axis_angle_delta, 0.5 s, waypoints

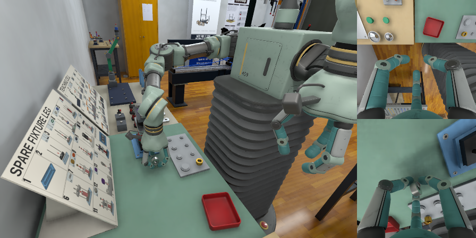R 514 33 29, 0 0 -100, -87 -49 0, 14, tips 0 -16 145, 13 5 145, -14 6 145. L 328 366 302, -1 -1 -100, 49 -87 0, 36, tips 0 26 146, 22 -13 147, -22 -13 147. Base. Camera 630 490 505, -35 -79 -51, -92 38 4

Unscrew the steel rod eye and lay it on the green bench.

right position: 0.0 0.0 -1.3; rotation: 0.46 -0.82 0.33 0.2; gripper: 0.1; thumb: 0.0 0.8 -0.4; index: -1.2 -0.7 -0.7; middle: 1.1 -0.6 -0.6
left position: 0.0 0.0 0.0; gripper: 3.6; thumb: 0.0 0.0 0.0; index: 0.0 0.0 0.0; middle: 0.0 0.0 0.0
base: 0.0 0.0 0.0
